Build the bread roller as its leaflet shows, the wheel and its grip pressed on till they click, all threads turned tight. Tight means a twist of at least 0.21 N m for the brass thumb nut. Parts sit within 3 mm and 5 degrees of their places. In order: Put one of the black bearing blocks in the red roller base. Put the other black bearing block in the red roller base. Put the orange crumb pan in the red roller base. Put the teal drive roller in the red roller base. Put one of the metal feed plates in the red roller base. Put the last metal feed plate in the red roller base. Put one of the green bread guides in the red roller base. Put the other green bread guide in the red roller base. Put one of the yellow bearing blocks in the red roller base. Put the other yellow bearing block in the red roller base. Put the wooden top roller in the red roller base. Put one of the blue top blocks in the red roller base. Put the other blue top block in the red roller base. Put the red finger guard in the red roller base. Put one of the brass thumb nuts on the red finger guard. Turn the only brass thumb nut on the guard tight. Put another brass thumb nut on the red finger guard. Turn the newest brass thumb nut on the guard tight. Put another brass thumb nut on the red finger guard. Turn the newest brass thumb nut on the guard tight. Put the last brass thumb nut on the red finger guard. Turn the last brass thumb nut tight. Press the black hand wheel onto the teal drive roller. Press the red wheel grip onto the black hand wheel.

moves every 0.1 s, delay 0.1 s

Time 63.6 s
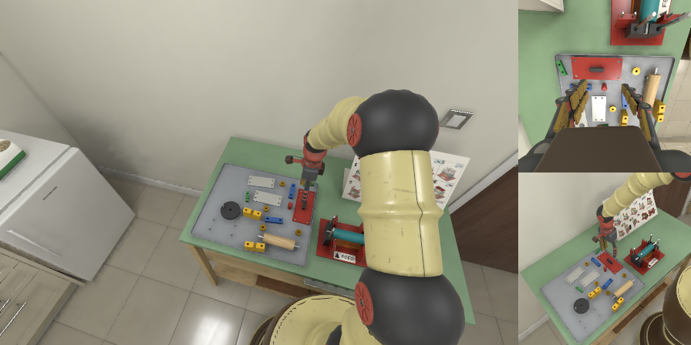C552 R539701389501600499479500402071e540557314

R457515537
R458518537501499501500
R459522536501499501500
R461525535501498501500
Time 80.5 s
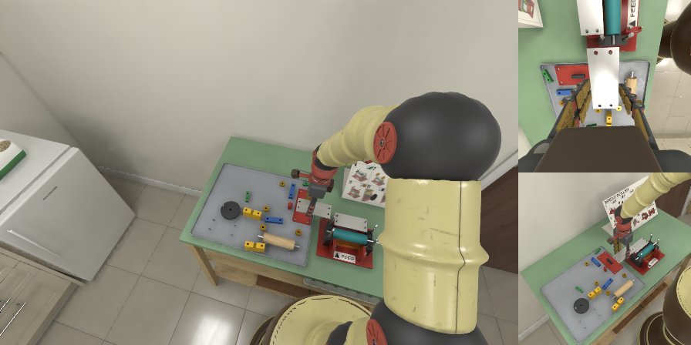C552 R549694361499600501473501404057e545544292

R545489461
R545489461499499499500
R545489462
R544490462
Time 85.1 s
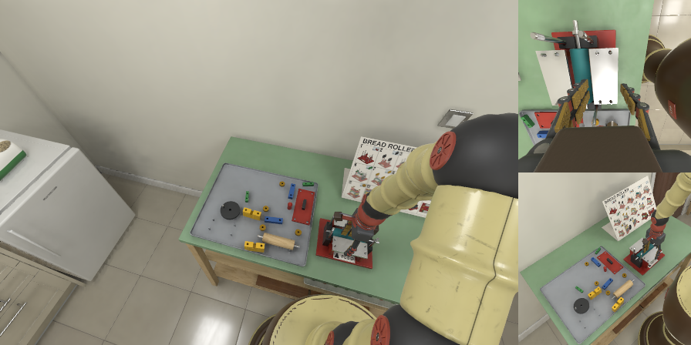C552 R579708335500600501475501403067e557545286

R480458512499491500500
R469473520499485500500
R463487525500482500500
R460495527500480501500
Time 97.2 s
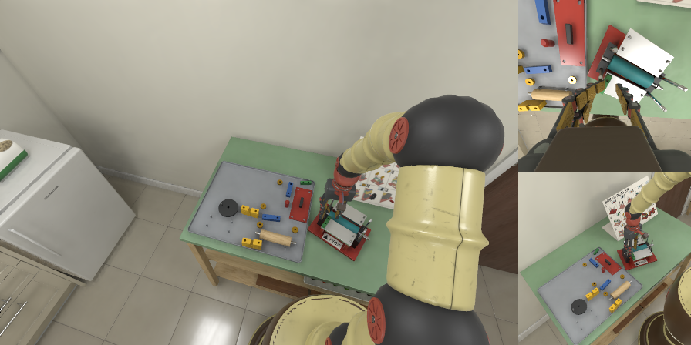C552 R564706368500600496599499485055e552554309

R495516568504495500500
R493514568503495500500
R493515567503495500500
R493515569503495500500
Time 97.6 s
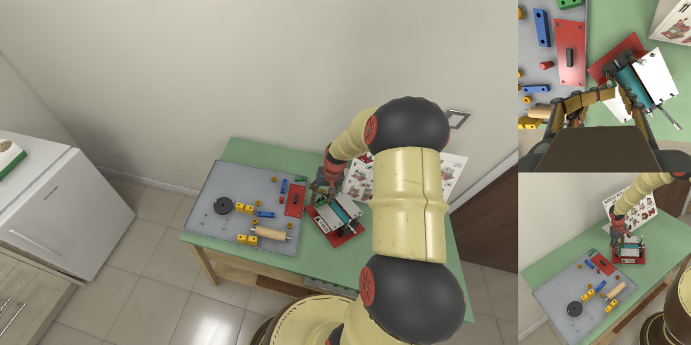C552 R561713388500600498600500491057e552565324

R493515570502494500500
R494515570500493499507
R494523568499491498500
R493531563498490498505
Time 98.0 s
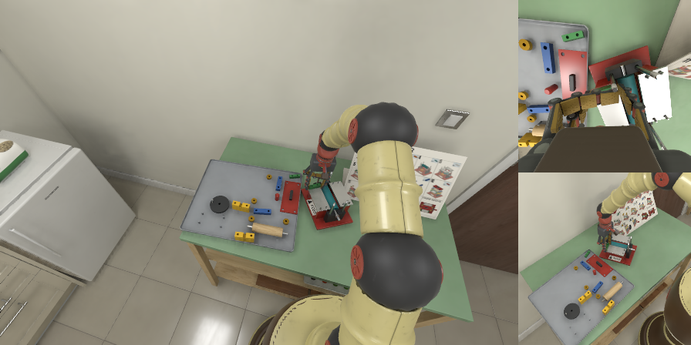C551 R559716412498600500600502495058e551577339

R500503505499500500500
R500503495500502499500
hold
hold
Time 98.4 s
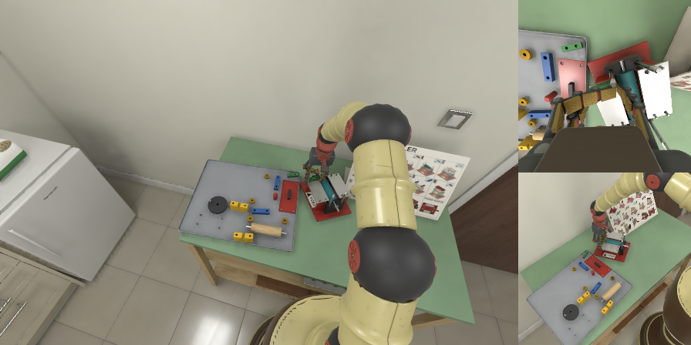C552 R560715411499600498600501495059e551576333

R500502495
hold
R501501495
hold
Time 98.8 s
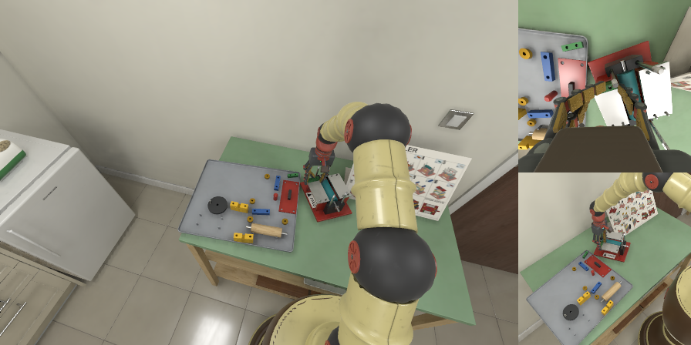C552 R559716410499600500600501496061e551575332

R500496497
R500489497
R500482498
R500477498
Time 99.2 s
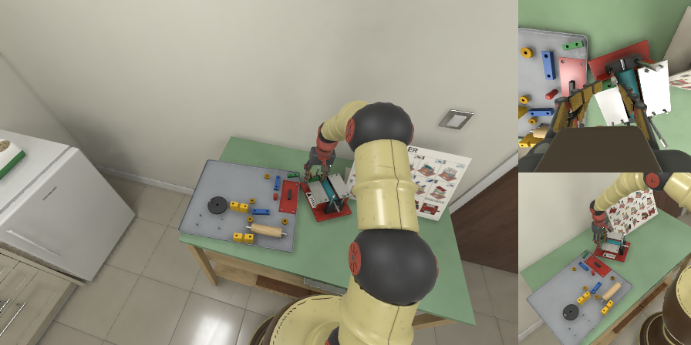C552 R559712409498600500600502496063e551573330

R501472499
R501467499
R501464499
R501464500500499500527
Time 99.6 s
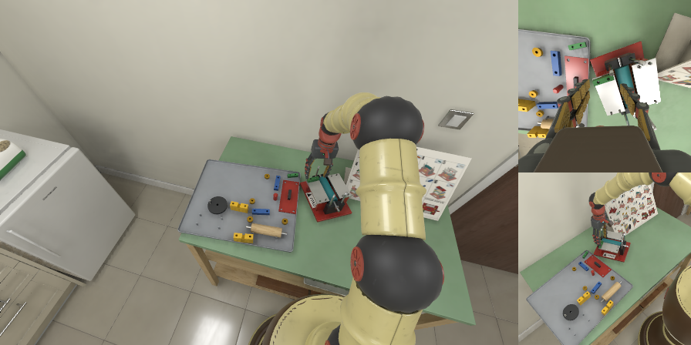C552 R560700409498600500600502496067e550567326

R506474506500495500500
R513487514500489500500
R519499519499486500500
R520503522500485500500
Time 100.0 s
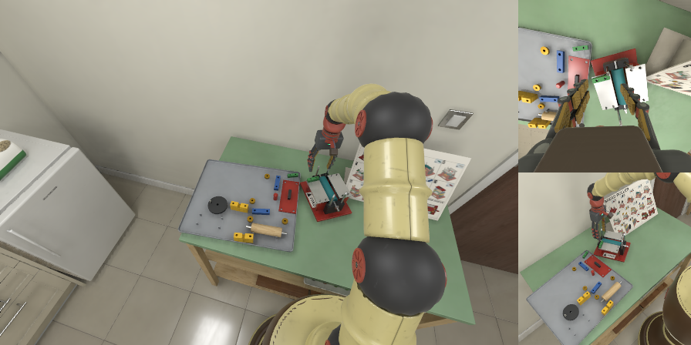C552 R564694415499600499600501508071e553567327

R518504519501486500500
R514502515501488499500
R509499508501493499500
hold
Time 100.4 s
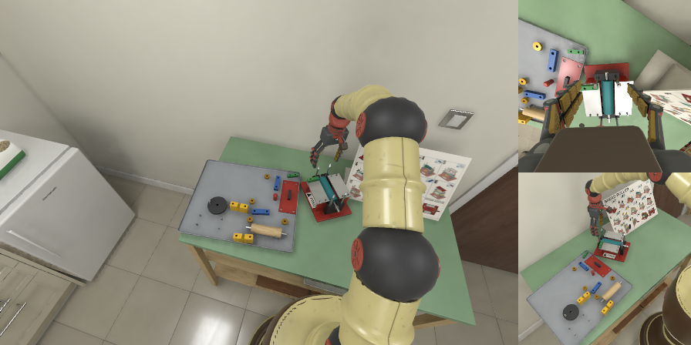C552 R570695421499600499597501524094e555572331

hold
hold
hold
R500499499
hold
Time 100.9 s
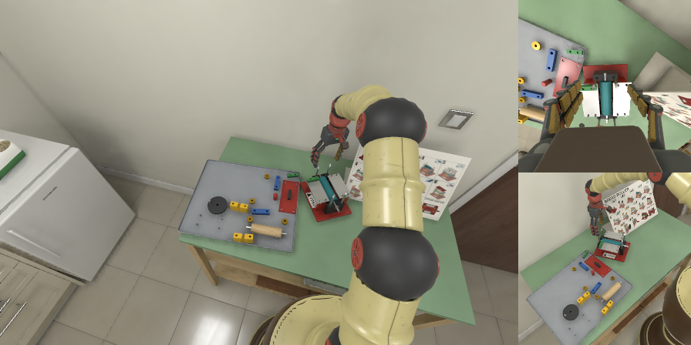C552 R570695421499600500597501524094e555572331

R501498498
R500498497
hold
hold
hold
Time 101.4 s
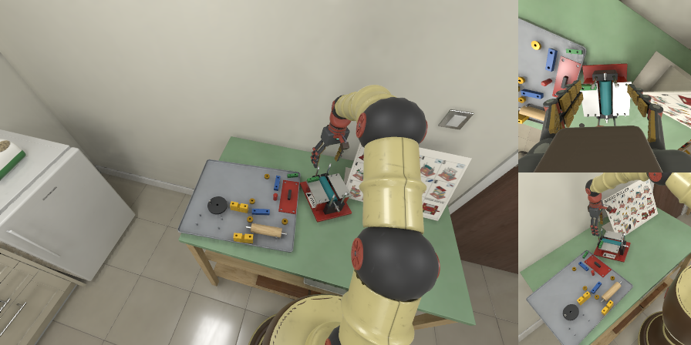C552 R570695420499600500597501524094e555572331

R499505502500499500500
R499513505500499499500
R499523504
R499528501
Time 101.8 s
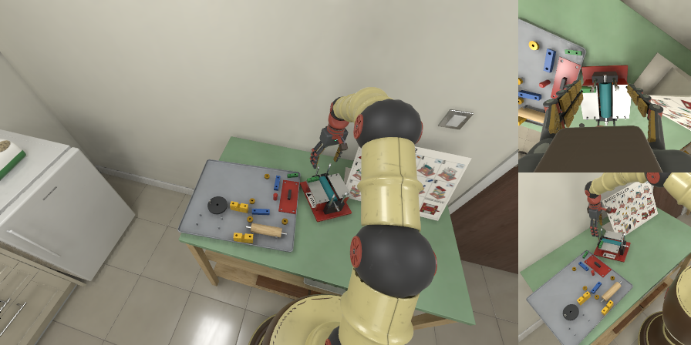C552 R570700422500600499597500525094e555575334

R499531498501500500500
R500530498
R500530499
R500531499
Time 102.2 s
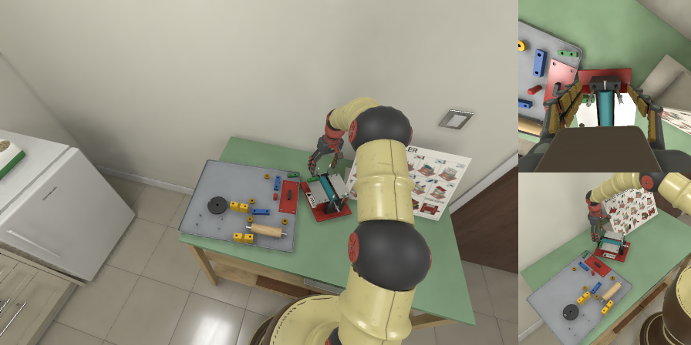C552 R570713422500600500597500525094e556582337

R499531498
R500527498501500500475
R500520499
R500512499
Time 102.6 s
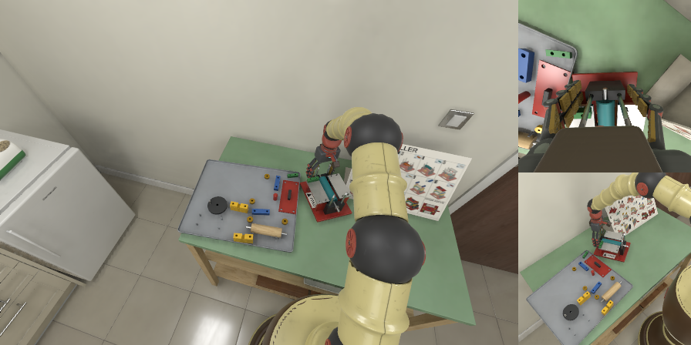C552 R570725422500600500597500525094e556589340

R500505499500500500500
hold
R500498499
hold
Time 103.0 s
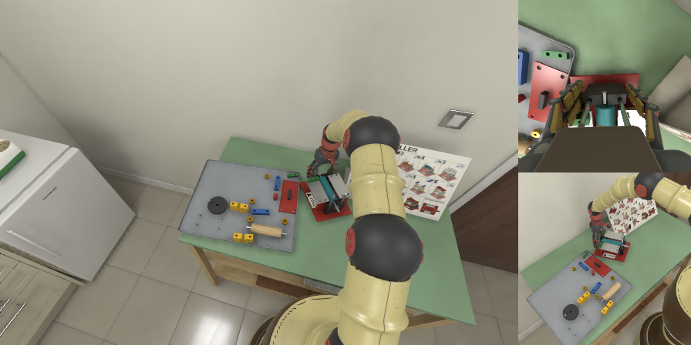C552 R570727422500600500597500525080e556590341

hold
hold
hold
hold
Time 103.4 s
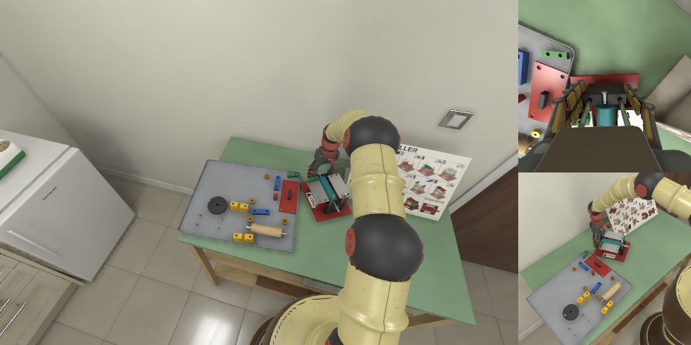C552 R570727422500600500597500525079e556590341

R498498492500499500500
R497498485500497500500
R496498478500496500500
R495499470498494500500
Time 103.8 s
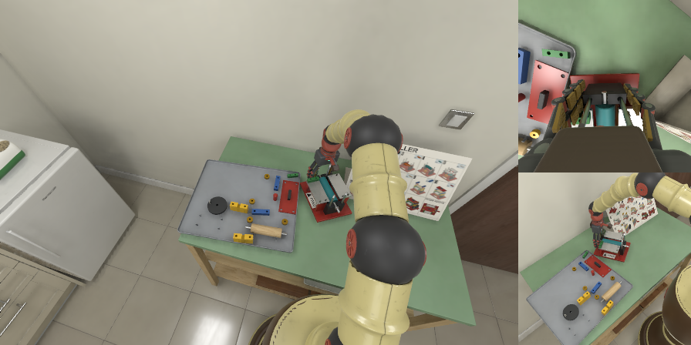C552 R569727419500600503597499526079e556587337

R494499463497492500500
R493499460497492500500
R494500460497492500500
R496500459496492500500
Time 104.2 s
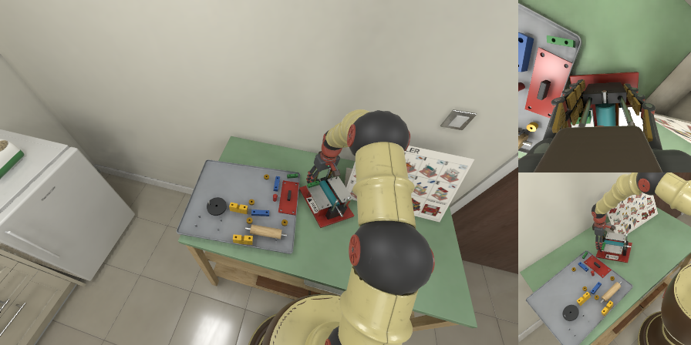C553 R567726411500600504594499533079e555581331

R498501459496492500500
R499502460497492500500
R499502459496492500500
R500502459496492500500
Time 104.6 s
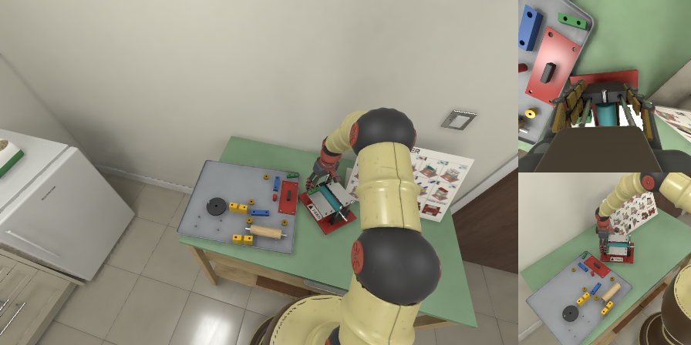C552 R565726402500600503590499543079e555577327

R501502461497493500500
R501502464497494500500
R499502465497494500500
R499502463497494500500
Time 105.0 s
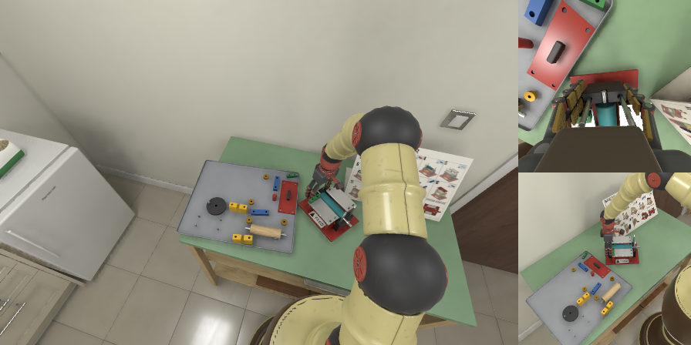C552 R563726394500600503586499552079e554573324

R498502462497493499500
R498502461497493499500
R498502462497494499500
R498501467497496499500
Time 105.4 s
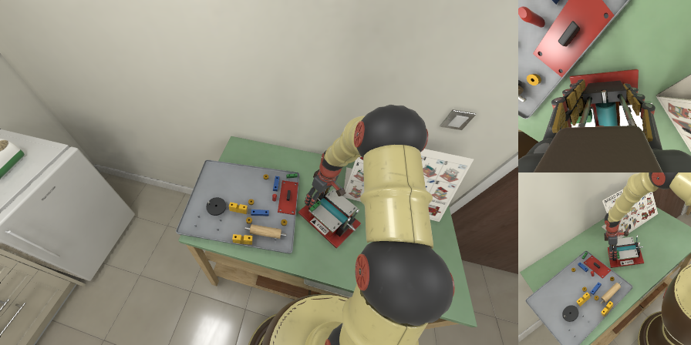C552 R561726387499600503579498561079e553570321

hold
R501501480
hold
hold
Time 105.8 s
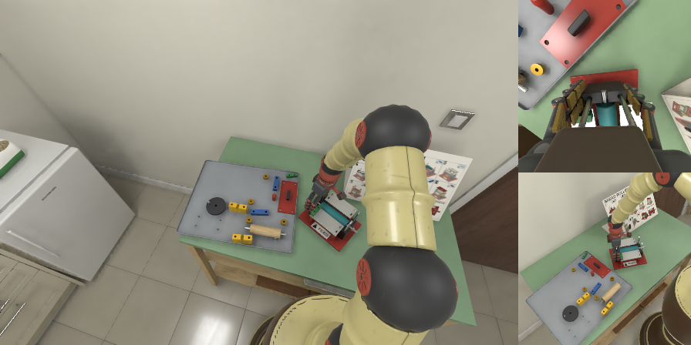C552 R560726384499600503577499564079e552570321

R503501480497500499500
R504501474497497499500
R506501467496495499500
R508501462497494499500
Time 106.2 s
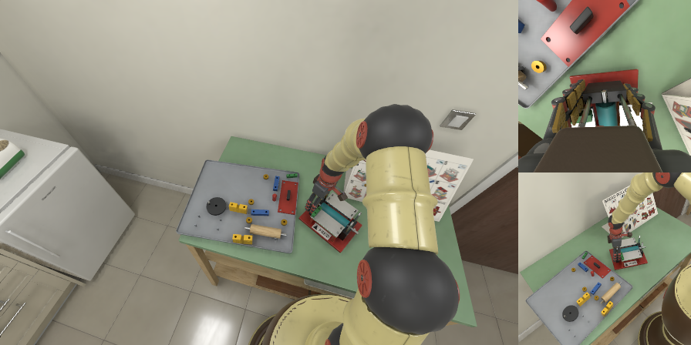C552 R561726380500600503574498567079e553568318

R510501461497493500500
R512501462497494499500
R513501463497494499500
R514502463496493499500
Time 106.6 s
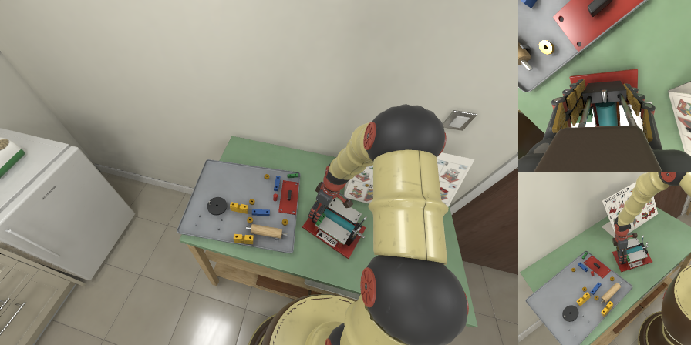C552 R564726372499600503566498575079e556565315

R513502463497493499500
R515502464497493499500
R513501466498492499500
R513501466498491499500
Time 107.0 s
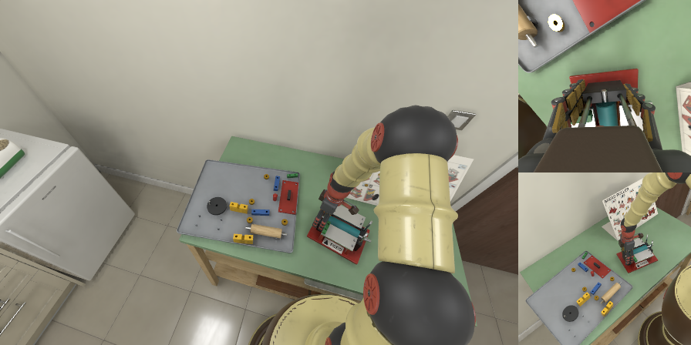C552 R566726364499600502558498582079e557564312

R513500467498490499500
R514500467498490500500
R514500468497490500500
R515500470498490500500
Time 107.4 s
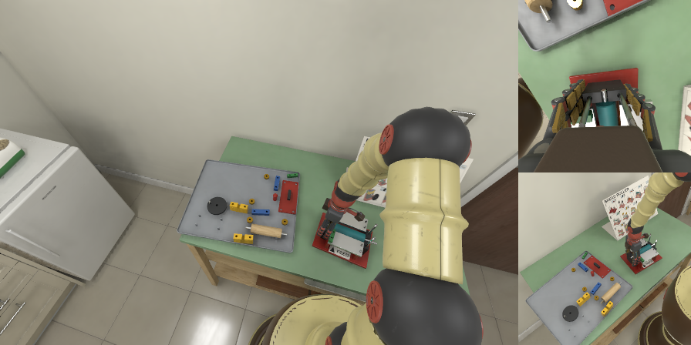C552 R568726355500600502547498588079e559562309

R514500472498490500500
R513499476498492500500
R510499485499495500500
R507499492498497500516
